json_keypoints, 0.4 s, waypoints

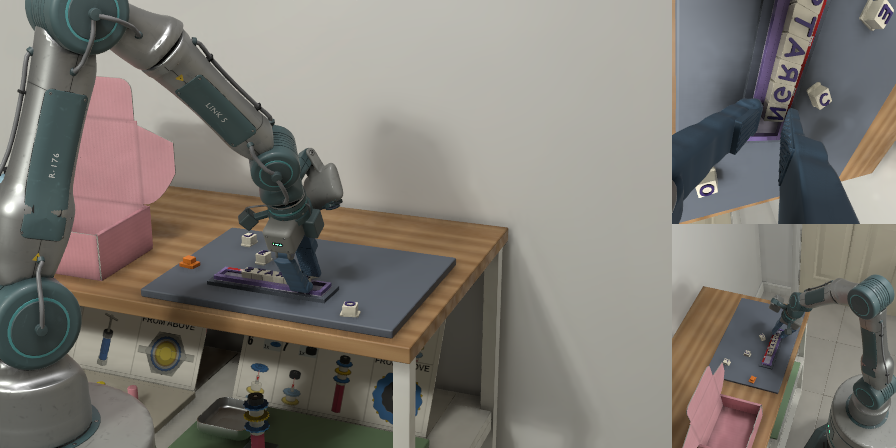R 421 -307 50, 42 -10 -90, 88 -20 43, 24. Base. Camera -1210 -671 739, 92 18 -34, 18 -98 -2
{"arm": {"points": [370.6, -294.7, 158.5, 402.0, -302.5, 40.9, 440.6, -311.4, 60.0]}, "base": [0.0, 0.0, 0.000]}

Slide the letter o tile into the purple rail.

{"arm": {"points": [370.2, -296.3, 178.7, 401.3, -304.0, 61.0, 439.6, -313.8, 79.9]}, "base": [0.2, 0.0, 0.000]}
